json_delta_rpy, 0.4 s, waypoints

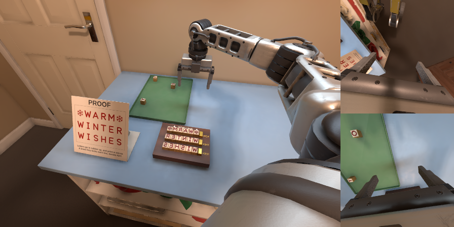R 489 -470 123, 1 -1 -100, -75 -67 0, 110. L 283 189 277, 0 0 -100, 0 100 0, 110. Base. Head -37 43. Camera 106 -50 475, 58 -44 -68, -61 -79 0

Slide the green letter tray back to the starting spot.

{"right": {"position": {"x": -70.5, "y": 38.1, "z": 53.6}, "rotation": {"roll": 0.2, "pitch": 0.2, "yaw": 0.0}}, "left": {"position": {"x": -0.1, "y": 0.0, "z": 0.1}}}
